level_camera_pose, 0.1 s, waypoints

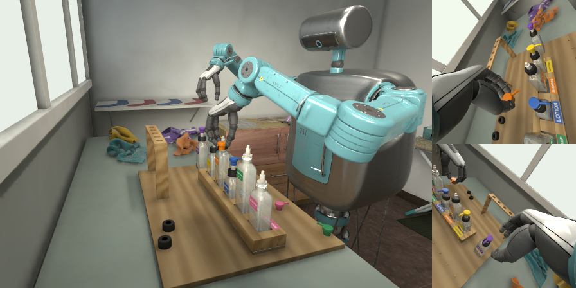R -19 135 1145, 12 98 -16, -79 0 -61, 44, tips 15 17 124, 24 77 125, 6 76 126. L 21 215 767, 0 100 0, 84 0 -54, 18, tips 17 -28 124, 24 -61 125, 6 -62 125. Base. Camera 447, 0 28 96, 100 -2 0
R495534536512598484421500439044t500500500i500500500m500500500 L505554442500600500584500446018t500500500i500500500m500500500 B500500500

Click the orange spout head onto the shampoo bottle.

L505551449500600500574501433005t502488497i499506497m500504499 B500499500
